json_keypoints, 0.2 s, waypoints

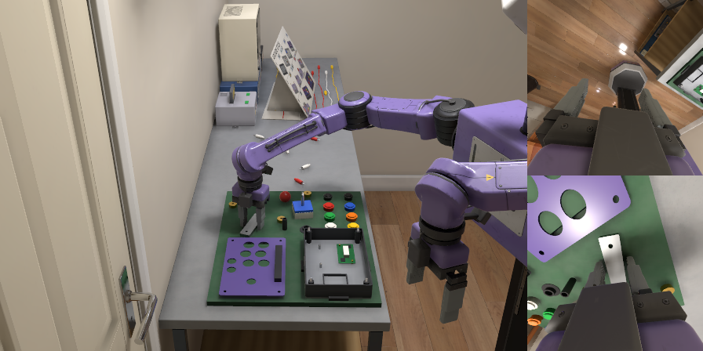R 541 -472 29, -1 0 -100, 76 -65 0, 42. L 439 242 307, 0 0 -100, 0 -100 0, 94. Base. Camera 939 897 982, -27 -83 -49, -95 32 -2
{"right": {"points": [541.4, -471.5, 148.7, 517.5, -451.6, 28.8, 564.2, -491.9, 28.6]}, "left": {"points": [439.2, 241.9, 427.1, 439.2, 184.9, 307.1, 439.2, 298.9, 307.1]}, "base": [0.0, 0.0, 0.000]}

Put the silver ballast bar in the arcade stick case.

{"right": {"points": [541.4, -471.6, 148.7, 532.6, -464.7, 28.7, 549.0, -478.9, 28.6]}, "base": [-0.2, 0.0, 0.000]}
